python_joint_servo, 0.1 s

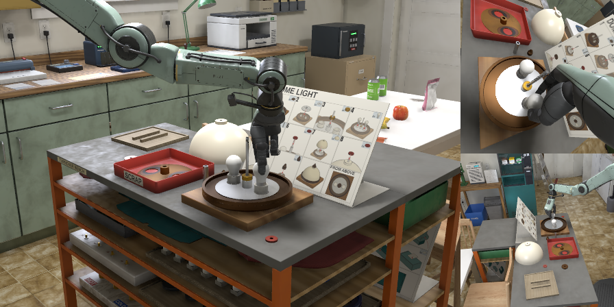R joints 24 45 39 22 -87 -97, 675 -201 117, -8 -25 -97, 30 92 -26, 22, tips 20 28 148, 20 85 150, 8 52 87, -13 49 77. Torso joints 836. Base. Camera 148 -1456 606, 32 90 -31, 94 -33 -1
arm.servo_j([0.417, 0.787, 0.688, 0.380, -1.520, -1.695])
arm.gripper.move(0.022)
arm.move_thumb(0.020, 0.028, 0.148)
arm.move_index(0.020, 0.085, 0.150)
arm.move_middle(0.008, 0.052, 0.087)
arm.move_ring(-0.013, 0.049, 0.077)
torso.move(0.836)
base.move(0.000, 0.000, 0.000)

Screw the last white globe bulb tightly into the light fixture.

arm.servo_j([0.424, 0.719, 0.820, 0.378, -1.482, -1.427])
arm.gripper.move(0.007)
arm.move_thumb(0.021, 0.040, 0.146)
arm.move_index(0.021, 0.073, 0.148)
arm.move_middle(0.008, 0.052, 0.083)
arm.move_ring(-0.013, 0.049, 0.075)
